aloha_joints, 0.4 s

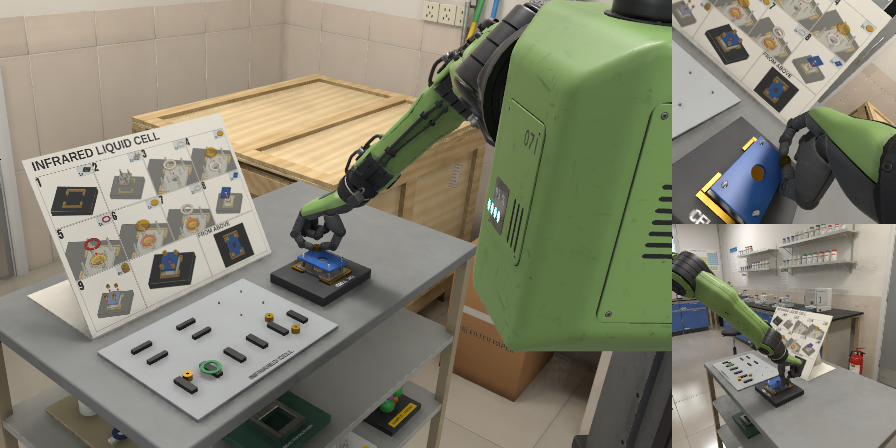R joints -52 73 55 15 100, 199 -719 45, 0 0 -100, 84 -55 0, 0, tips 10 35 107, 24 57 108, 7 44 75, -10 40 66. Torso joints 833. Base. Camera 321 457 658, -12 -90 -42, -99 10 7
[-0.902, 1.280, 0.958, 0.263, 1.744, 0.01, 0.010, 0.035, 0.107, 0.024, 0.057, 0.108, 0.007, 0.044, 0.075, -0.010, 0.040, 0.066, 0.833, 0.000, 0.000, 0.000]

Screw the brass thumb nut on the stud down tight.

[-0.906, 1.282, 0.963, 0.258, 1.747, 0.00, 0.020, 0.040, 0.104, 0.020, 0.053, 0.105, 0.007, 0.044, 0.074, -0.010, 0.040, 0.067, 0.833, 0.000, 0.000, 0.000]
